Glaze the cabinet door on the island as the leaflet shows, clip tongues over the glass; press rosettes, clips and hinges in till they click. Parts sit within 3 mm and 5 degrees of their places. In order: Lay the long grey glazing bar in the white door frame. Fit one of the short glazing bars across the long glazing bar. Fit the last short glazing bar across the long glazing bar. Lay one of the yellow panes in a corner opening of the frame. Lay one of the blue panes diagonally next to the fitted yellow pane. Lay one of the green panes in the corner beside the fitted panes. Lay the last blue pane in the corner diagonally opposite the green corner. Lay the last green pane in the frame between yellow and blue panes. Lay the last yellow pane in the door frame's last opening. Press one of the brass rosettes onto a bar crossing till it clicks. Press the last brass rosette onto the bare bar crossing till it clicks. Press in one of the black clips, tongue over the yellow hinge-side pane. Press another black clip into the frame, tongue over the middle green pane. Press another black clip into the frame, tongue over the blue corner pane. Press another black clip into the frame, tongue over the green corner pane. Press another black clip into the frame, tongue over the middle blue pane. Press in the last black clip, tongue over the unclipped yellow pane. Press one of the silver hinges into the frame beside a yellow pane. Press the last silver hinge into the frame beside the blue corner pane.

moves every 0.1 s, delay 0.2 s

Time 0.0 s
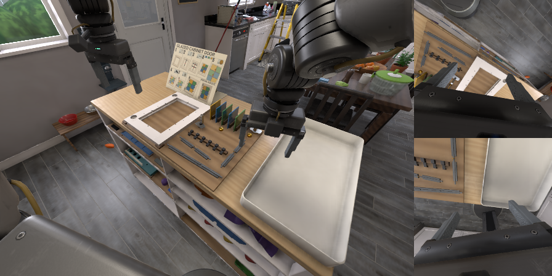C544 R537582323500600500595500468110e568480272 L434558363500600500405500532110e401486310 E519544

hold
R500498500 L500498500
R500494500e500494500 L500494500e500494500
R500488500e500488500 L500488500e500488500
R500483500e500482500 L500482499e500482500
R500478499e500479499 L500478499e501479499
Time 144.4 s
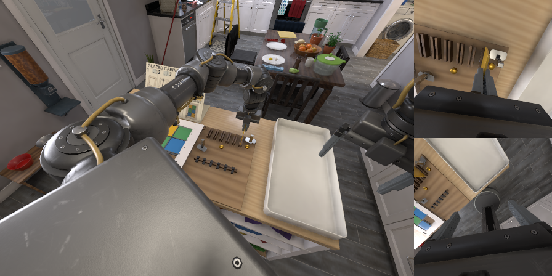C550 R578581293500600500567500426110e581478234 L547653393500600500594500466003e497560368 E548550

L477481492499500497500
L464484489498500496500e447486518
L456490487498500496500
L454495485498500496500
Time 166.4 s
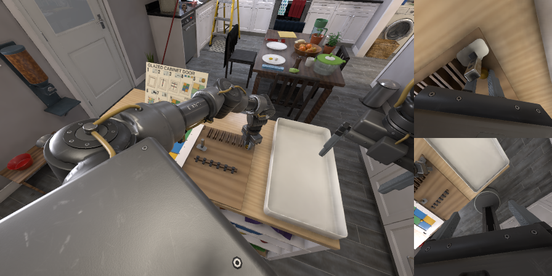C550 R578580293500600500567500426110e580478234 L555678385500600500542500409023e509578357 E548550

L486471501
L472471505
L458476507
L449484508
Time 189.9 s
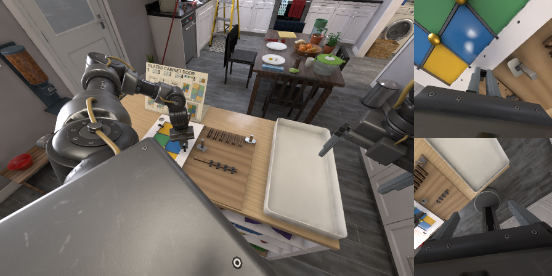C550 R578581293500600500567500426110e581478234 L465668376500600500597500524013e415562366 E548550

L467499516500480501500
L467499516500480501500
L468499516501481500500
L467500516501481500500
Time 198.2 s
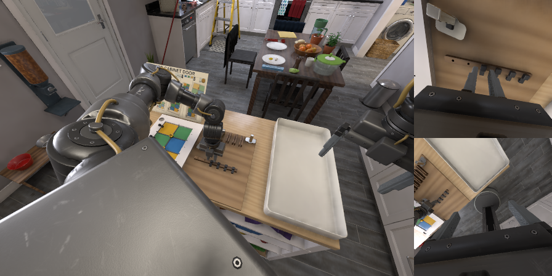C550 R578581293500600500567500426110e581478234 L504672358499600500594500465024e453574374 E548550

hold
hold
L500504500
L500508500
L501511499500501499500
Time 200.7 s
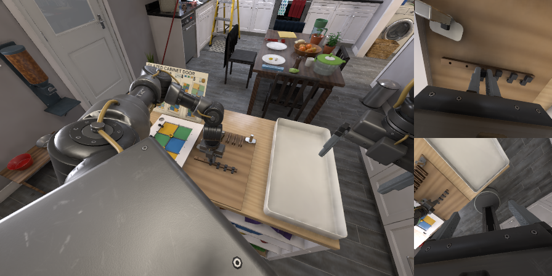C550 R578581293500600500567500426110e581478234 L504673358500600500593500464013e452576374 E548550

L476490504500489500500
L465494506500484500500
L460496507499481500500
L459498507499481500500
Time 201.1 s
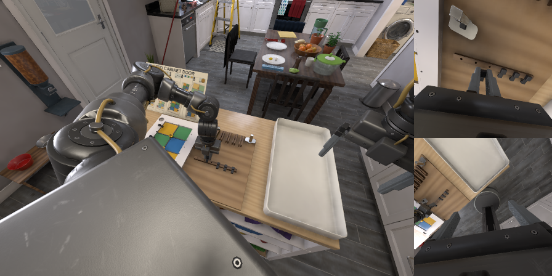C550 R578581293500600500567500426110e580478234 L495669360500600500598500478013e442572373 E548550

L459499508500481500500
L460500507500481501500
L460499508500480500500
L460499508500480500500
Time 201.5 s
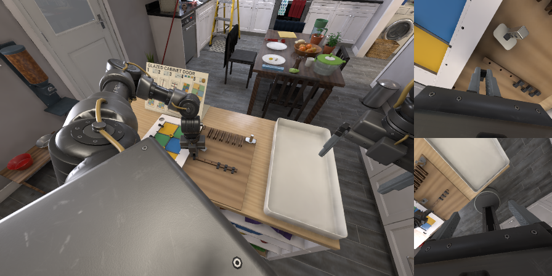C550 R578581293500600500567500426110e581478234 L476668364500600500600500510013e426568370 E548550

L459500508500480500500
L459500507500481500500
L459499508500481500500
L460499507500481500500
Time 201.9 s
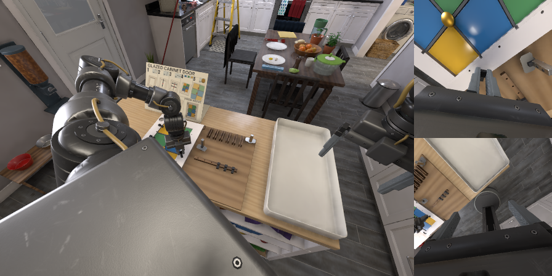C550 R578581293500600500567500426110e581478234 L461668367500600500594500535013e411563363 E548550

L460500507500481500500
L459500507500480500500
L459499508500480500500
L460499508500481500500
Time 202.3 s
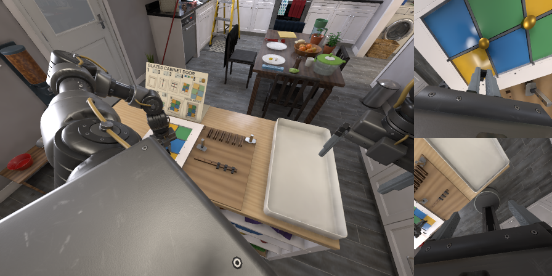C550 R578581293500600500567500426110e581478234 L443668370500600500580500560013e400557357 E548550

L459500508500481501500
L459500507500481501500
L460500507500480500500
Re500499500 L462501507500481500500e488493488
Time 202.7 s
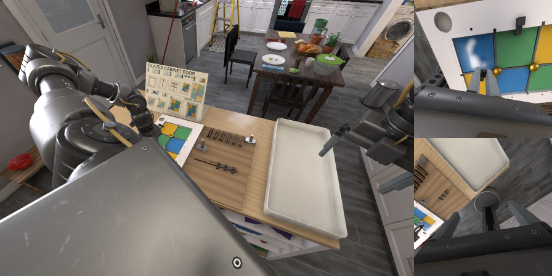C550 R578581293500600500567500426110e581478234 L426668373500600500559500580013e393551351 E548550

L464503507501483500500
L472505506501487500500
L481508503500491500500
L492507502
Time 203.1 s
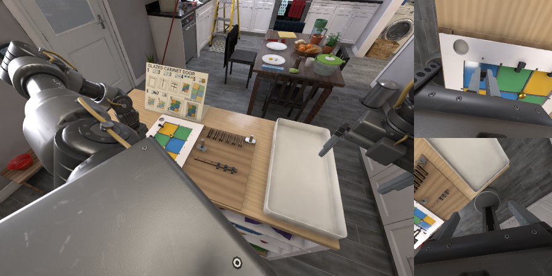C550 R578581293500600500567500426110e581478234 L411670376500600500538500593013e390549347 E548550

L498506500500499501500
L500504500
hold
L500500499
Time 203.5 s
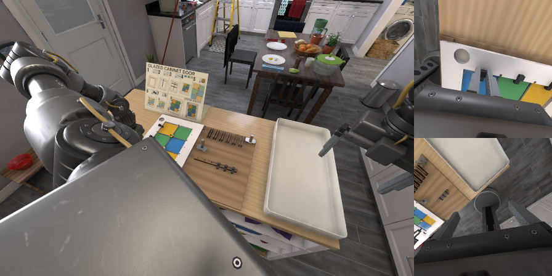C550 R578581293500600500567500426110e581478234 L409673377500600500534500594013e390550348 E548550

hold
hold
hold
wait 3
L500501500
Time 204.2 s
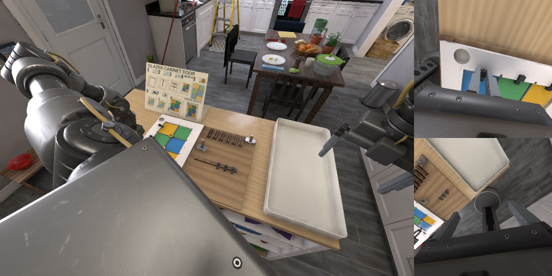C550 R578581293500600500567500426110e581478234 L409673377500600500534500594013e391550348 E548550

L500502501
L500503501
L500504500
L500505499
L500505500
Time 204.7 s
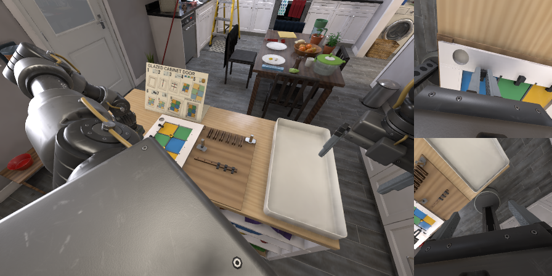C550 R578581293500600500567500426110e581478234 L409674377500600500534500594013e391551349 E548550

L500505500
L500505500
L500505500
L500507500
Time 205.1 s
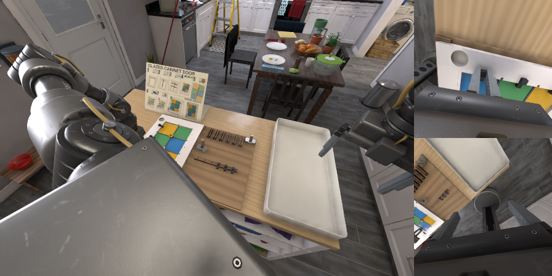C550 R578581293500600500567500426110e581478234 L409676377500600500534500594013e392552350 E548550

L500509500
L500511500
L500511500
L500502501
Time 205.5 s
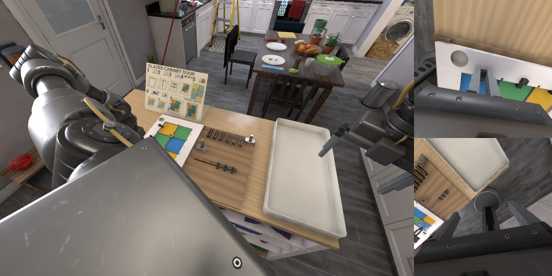C550 R578581294500600500567500426110e580479235 L408676378500600501534500594013e392553352 E548550

hold
hold
hold
hold
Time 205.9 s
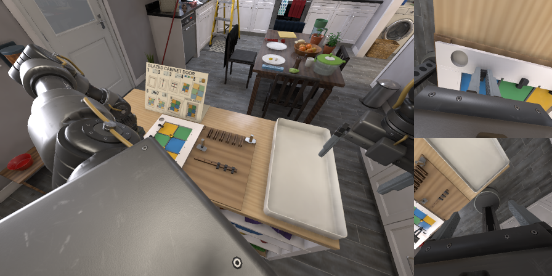C550 R578581293500600500567500426110e581478234 L409676377500600499534500594013e392552350 E548550

hold
L500501500500500500500
L500500500500500500511
hold
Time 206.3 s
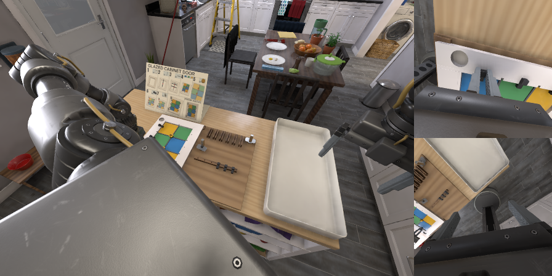C550 R578581293500600500567500426110e581478234 L409676377500600500534500594013e392552350 E548550

hold
hold
hold
hold
L500493499
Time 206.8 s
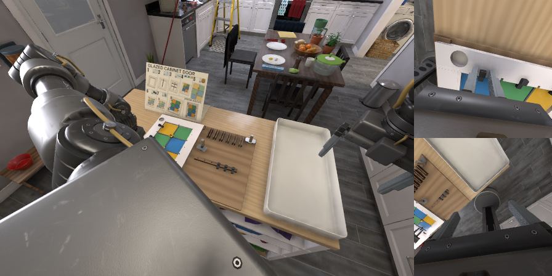C550 R578581293500600500567500426110e581478234 L409676377500600500534500594024e392552350 E548550

L502486499500501500500
L513485497500506500500
L527488494500511500500
L538492493500516500500
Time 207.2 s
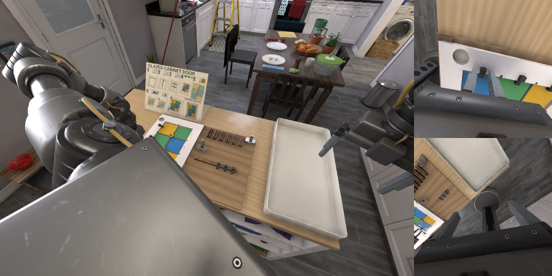C550 R578581293500600500567500426110e581478234 L411672376500600500537500593024e391550348 E548550

L543496492500518500500
L545498491500519500500
L545499491500520500500
L545499491500520500500
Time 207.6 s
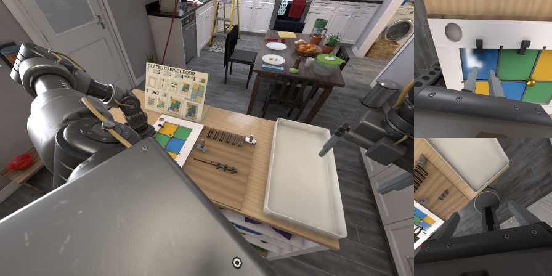C550 R578581293500600500567500426110e581478234 L428669373500600500559500580024e394553352 E548550

L545499490500519500500
L545498490500519500500
L545499490500519500500
L544499491500519500500
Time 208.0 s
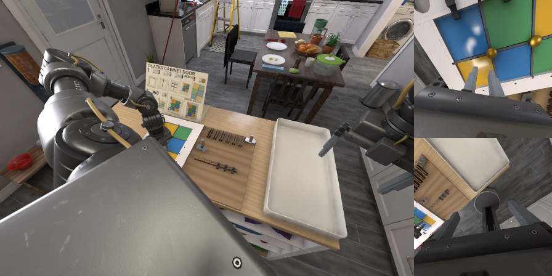C550 R578581293500600500567500426110e581478234 L447669369500600500580500560024e403559358 E548550

L545499491500519500500
L545499490500519500500e536513518
L545499490500519500500
L545498491500520500500
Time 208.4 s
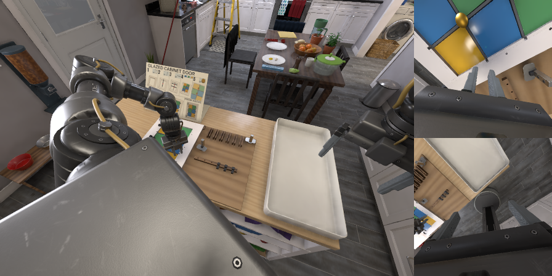C550 R578581293500600500567500426110e581478234 L466669365500600500594500535024e416565366 E548550

L545499490500520500500
L544499491500519500500
L545499491500519500500
L545499491500519500500
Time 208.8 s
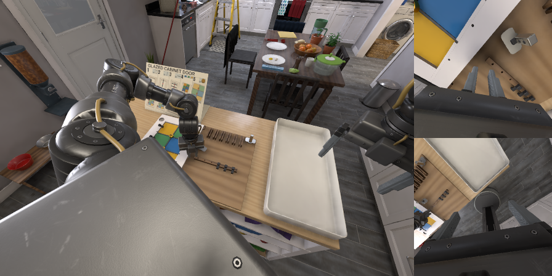C550 R578581293500600500567500426110e581478234 L485668361500600500600500507024e433570371 E548550

L544500490500519500500
L542501490500518500500e544505504
L537502492500516500500
L528504494500512500500
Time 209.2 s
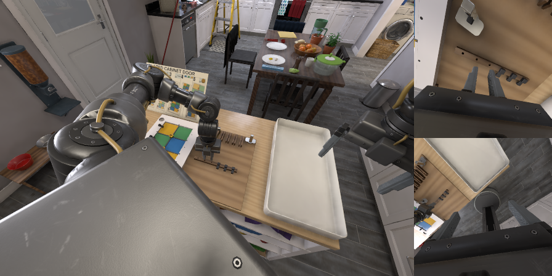C550 R578581293500600500567500426110e581478234 L504668357500600500598500479024e452574374 E548550

L519506496500508500500
L509506498500504500500
L503506499
L500504500
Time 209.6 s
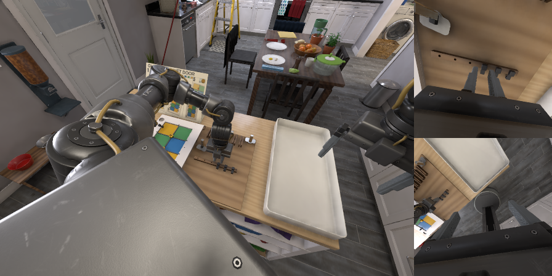C550 R578581293500600500567500426110e581479234 L513671355500600500594500466024e461576374 E548550

L500502500
hold
hold
hold
hold
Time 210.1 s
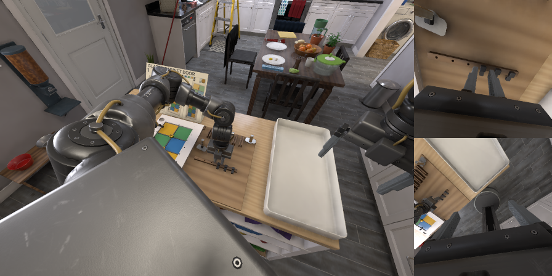C550 R578581293500600500567500426110e581479234 L513672355500600500594500466024e461577373 E548550

L499504499
L500508499
L501511500500501500500
L501512500
L501509500
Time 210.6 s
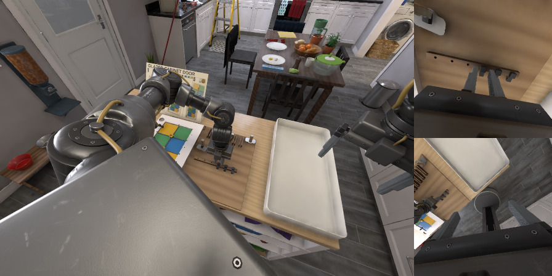C550 R578581293500600500567500426110e581479234 L513674355500600500594500466024e462578373 E548550

L500506500
hold
hold
hold
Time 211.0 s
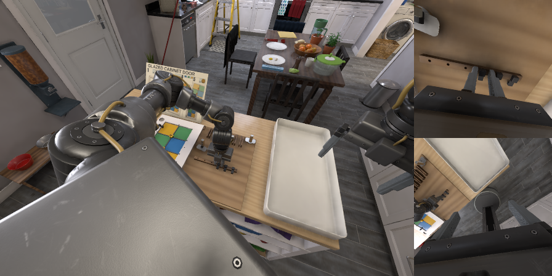C550 R578581293500600500567500426110e581479234 L513678355500600500594500465024e462580372 E548550

L500499500500500500476
hold
hold
hold
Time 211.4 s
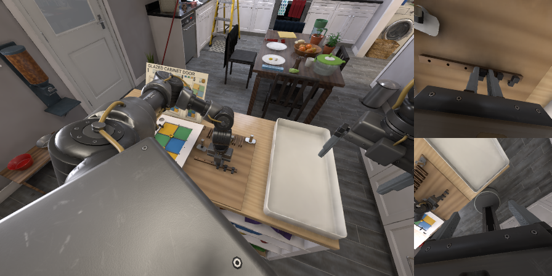C550 R578581293500600500567500426110e581479234 L513678355500600500594500465013e462580372 E548550

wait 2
L500498500
L500495500
L500492500
L500491499
L500488499
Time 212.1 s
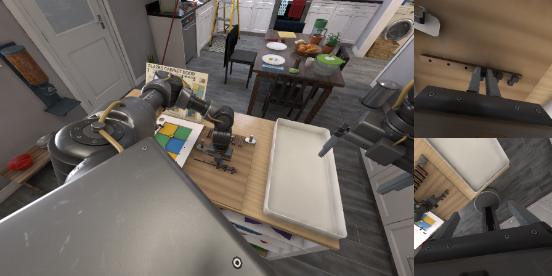C550 R578581293500600500567500426110e581479234 L513676355500600500594500465013e462579373 E548550

L500485501500501500500
L497481504500504500500
L493478509500508500500
L489480514500513500500
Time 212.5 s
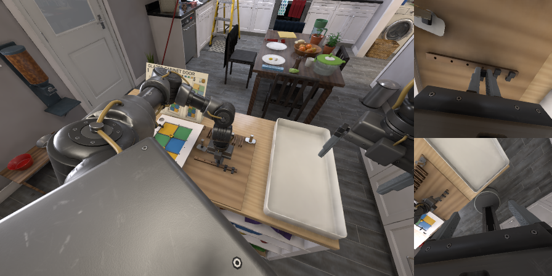C550 R578581293500600500567500426110e581479234 L513671356500600500593500464013e461576374 E548550

L485485518500517500500
L484489520500519500500
L484492520500519500500
L485494521500518500500
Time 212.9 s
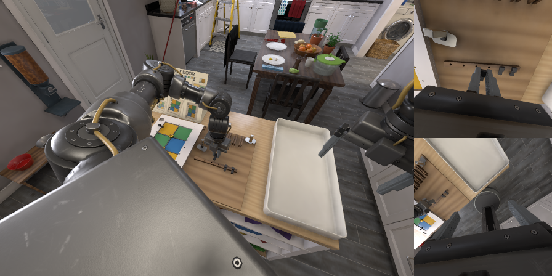C550 R578581293500600500567500426110e581479234 L508663362500600500584500446013e453570375 E548550

L485495520500518500500
L484496520500518500500e485490500
L484496520501519500500
L484496520500519500500
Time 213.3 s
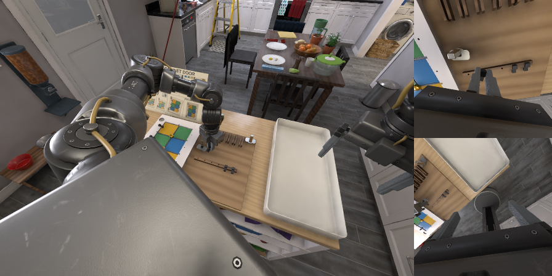C550 R578581293500600500567500426110e581479234 L501661371500600500566499425013e446566375 E548550

L484497520500518500500
L485497520500518500500
L484497520501519500500
L485497520500519500500
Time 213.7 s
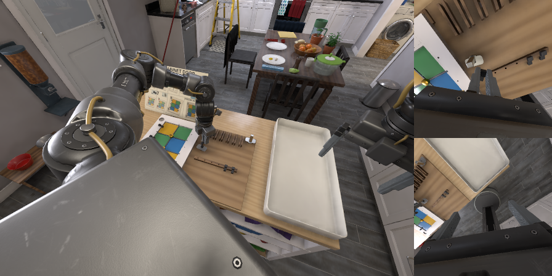C550 R578581293500600500567500426110e581478234 L494659379500600500543500410013e440563374 E548550

L484497520500518500500
L485498520501518500500
L484499520501519500500
L484500520500519500500
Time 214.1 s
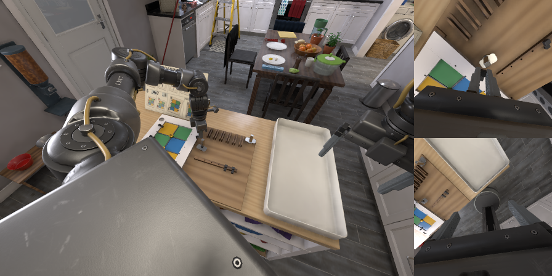C550 R578581293500600500567500426110e581478234 L488658388500600500517500401013e435561374 E548550

L485502520500519500500
L485506520500518500500
L485511520500518500500
L486518518501516500500
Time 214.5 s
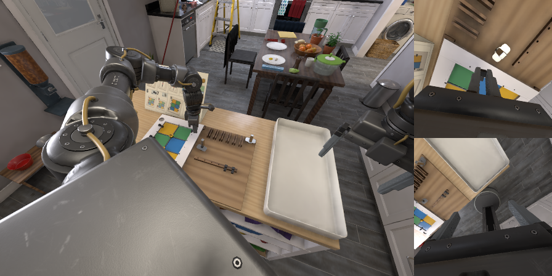C550 R578581293500600500567500426110e581478234 L481658397501600500489500401013e433561373 E548550

L489523514501513500500
L493523509501509500500
L497519503
L499513500
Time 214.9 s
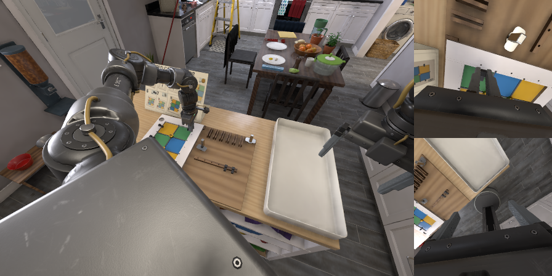C550 R578581293500600500567500426110e581478234 L476667404500600500468500405013e435564373 E548550

L500507499500500500500
L500503499
L501502500
hold
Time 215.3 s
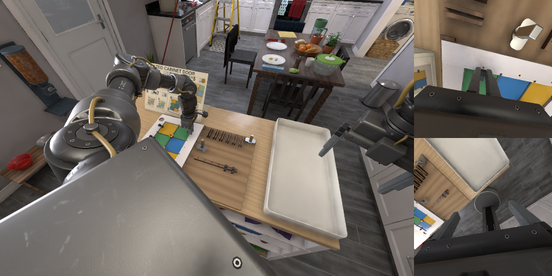C550 R578581293500600500567500426110e581478234 L475672404500600500466500406013e436566373 E548550

L500500500
hold
hold
hold
hold
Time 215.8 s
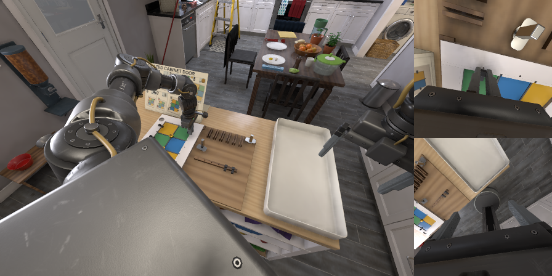C550 R578581293500600500567500426110e581478234 L475672404500600500466500406013e436567373 E548550

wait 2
L501501499
L502502498
L502503498
L501504499e504498501
L500505500e504500501
L500505500
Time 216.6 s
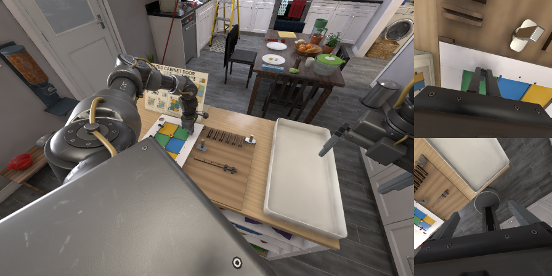C550 R578581293500600500567500426110e581478234 L476673404500600500466500406013e437567373 E548550

L499506499
L500505500
L500505500
L500506500
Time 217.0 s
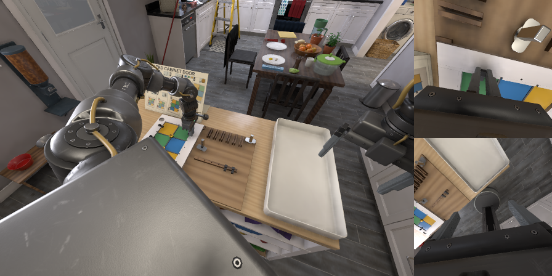C550 R578581293500600500567500426110e581478234 L476676404500600500466500406013e438568373 E548550

L500508500
L500511500
L500511499
L500501501
